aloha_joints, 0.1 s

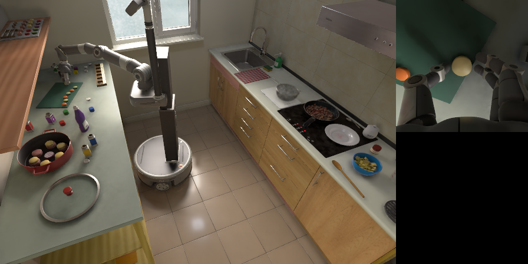R joints 31 72 27 32 -42 84 24, 817 -283 32, 18 8 -98, 40 -92 0, 57, tips 0 -41 176, 30 39 178, 0 39 178, -30 124 157. Torso joints 801. Base. Camera -294 1589 1122, -3 -73 -68, -100 4 0
[0.534, 1.252, 0.465, 0.564, -0.734, 1.459, 0.413, 0.37, 0.000, -0.041, 0.176, 0.030, 0.039, 0.178, 0.000, 0.039, 0.178, -0.030, 0.124, 0.157, 0.801, 0.000, 0.000, 0.000]

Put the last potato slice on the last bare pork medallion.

[0.534, 1.253, 0.465, 0.565, -0.735, 1.456, 0.415, 0.29, 0.000, -0.037, 0.176, 0.030, 0.035, 0.178, 0.000, 0.035, 0.178, -0.030, 0.124, 0.157, 0.801, 0.000, 0.000, 0.000]
